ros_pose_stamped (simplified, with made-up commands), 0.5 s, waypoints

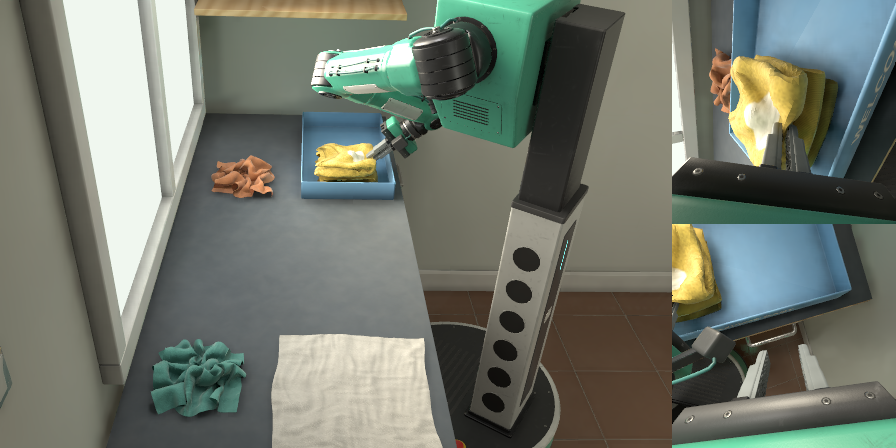R 394 -305 944, 42 0 -91, 46 -86 21, 36. L 417 -108 854, 61 43 -67, -54 -39 -75, 6. Base. Camera -443 1419 1782, 45 -70 -55, -83 -56 3
right_pose: {position: {x: 0.3942, y: -0.3047, z: 0.9436}, orientation: {x: 0.943, y: 0.256, z: 0.206, w: 0.057}}
right_gripper: {position: 0.0362}
left_pose: {position: {x: 0.4168, y: -0.1076, z: 0.8538}, orientation: {x: -0.811, y: 0.419, z: -0.188, w: 0.363}}
left_gripper: {position: 0.0060}
base: {forward: 0.0000, left: 0.0000, turn_left: 0.000}

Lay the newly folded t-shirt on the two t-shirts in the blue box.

right_pose: {position: {x: 0.3941, y: -0.3047, z: 0.9436}, orientation: {x: 0.943, y: 0.256, z: 0.206, w: 0.058}}
left_pose: {position: {x: 0.4145, y: -0.1094, z: 0.8513}, orientation: {x: -0.811, y: 0.419, z: -0.188, w: 0.363}}
left_gripper: {position: 0.0236}
